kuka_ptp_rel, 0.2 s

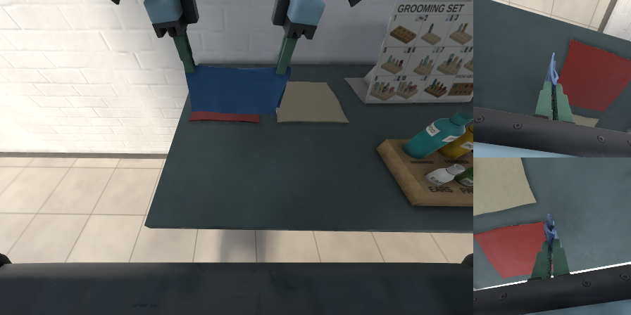R joints 148 18 -98 64 -65 95 -42, 610 -105 207, 0 10 -100, -100 1 1, 5. L joints 149 18 -100 64 -65 94 -44, 612 110 210, 0 -10 -100, 100 0 0, 5. Torso joints 296. Base. Head 0 54. Camera 220 0 386, 58 0 -81, 0 -100 0

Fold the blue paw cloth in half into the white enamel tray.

R: PTP_REL {A1 -0.02, A2 0.14, A3 0.01, A4 0.07, A5 0.00, A6 -0.02, A7 -0.07}
R: GRIP(4.1)
L: PTP_REL {A1 0.00, A2 -0.18, A3 -0.01, A4 -0.15, A5 0.00, A6 0.03, A7 0.02}
L: GRIP(4.2)
SET_base({forward 0.1, left -8.4, turn_left -0.06})
